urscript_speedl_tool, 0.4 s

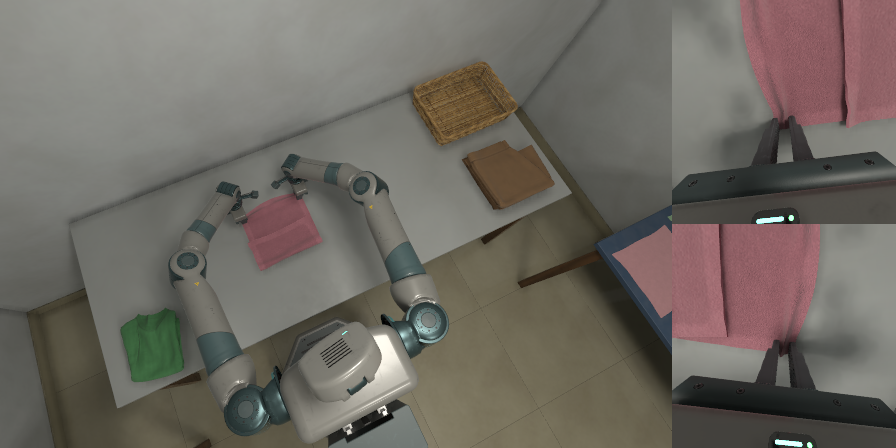R -120 1503 661, -1 100 1, -43 -1 90, 17. L -344 1503 551, 0 100 1, 42 1 -91, 19. Base. Camera 1519, 3 94 33, 100 -3 0

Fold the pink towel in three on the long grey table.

speedl(in_tool([0.000, -0.016, 0.000, -0.01, 0.00, 0.00]), a=5) # right
rq_move(242) # right
speedl(in_tool([-0.001, 0.015, 0.000, 0.01, 0.00, 0.00]), a=5) # left
rq_move(243) # left
set_base([0.000, 0.000, 0.000])
